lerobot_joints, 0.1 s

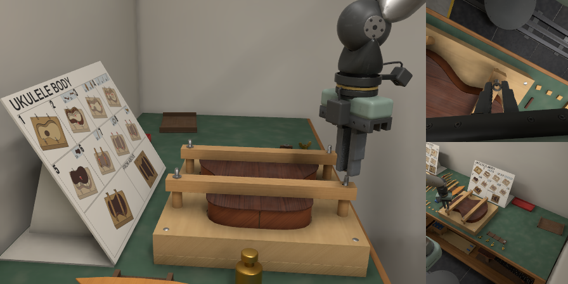R joints 6 2 17 131 0 47 -20, 372 64 144, 0 0 -100, -52 85 0, 15. Torso joints 505. Base. Camera 543 750 398, 7 -95 -31, -100 -8 1
{"j1.pos": 5.7, "j2.pos": 1.8, "j3.pos": 16.7, "j4.pos": 131.1, "j5.pos": -0.5, "j6.pos": 47.3, "j7.pos": -20.3, "grip.pos": 14, "t1.pos": 504.8, "forward.pos": 0.0, "left.pos": 0.0, "turn_left.pos": 0.0}

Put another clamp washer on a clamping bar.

{"j1.pos": 5.7, "j2.pos": 2.0, "j3.pos": 16.7, "j4.pos": 131.3, "j5.pos": -0.6, "j6.pos": 46.9, "j7.pos": -20.2, "grip.pos": 9, "t1.pos": 504.8, "forward.pos": 0.0, "left.pos": 0.0, "turn_left.pos": 0.0}
